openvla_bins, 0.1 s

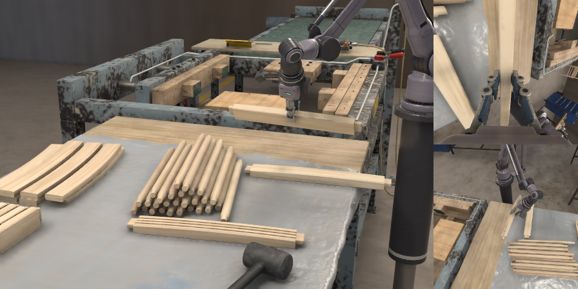R 215 -90 1629, 13 61 79, 34 -77 54, 23. Camera 594, 0 -95 -32

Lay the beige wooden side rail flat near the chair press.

127 124 147 136 128 123 0
